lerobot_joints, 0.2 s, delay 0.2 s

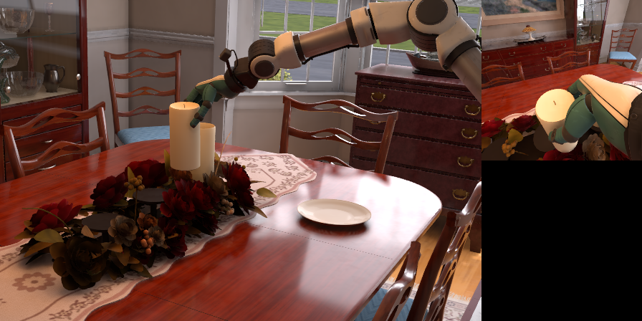R joints -153 -47 -136 78 -62 21 88, 1088 -78 1050, 33 51 -80, 84 -54 0, 69, tips 15 9 125, 20 96 127, 3 90 126, -12 91 122. Camera 223 1232 1406, 46 -84 -28, -87 -49 5
{"j1.pos": -152.6, "j2.pos": -47.0, "j3.pos": -136.5, "j4.pos": 77.6, "j5.pos": -62.0, "j6.pos": 21.4, "j7.pos": 87.6, "grip.pos": 72, "thumb_x.pos": 14.7, "thumb_y.pos": 9.0, "thumb_z.pos": 124.6, "index_x.pos": 20.2, "index_y.pos": 96.5, "index_z.pos": 126.9, "middle_x.pos": 3.1, "middle_y.pos": 89.8, "middle_z.pos": 125.8, "ring_x.pos": -12.3, "ring_y.pos": 91.0, "ring_z.pos": 121.6}

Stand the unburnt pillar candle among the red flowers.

{"j1.pos": -155.5, "j2.pos": -56.2, "j3.pos": -129.8, "j4.pos": 70.0, "j5.pos": -76.2, "j6.pos": 23.6, "j7.pos": 97.8, "grip.pos": 56, "thumb_x.pos": 19.5, "thumb_y.pos": 48.0, "thumb_z.pos": 115.5, "index_x.pos": 20.2, "index_y.pos": 90.5, "index_z.pos": 127.9, "middle_x.pos": 3.6, "middle_y.pos": 75.8, "middle_z.pos": 124.6, "ring_x.pos": -12.4, "ring_y.pos": 91.1, "ring_z.pos": 121.7}
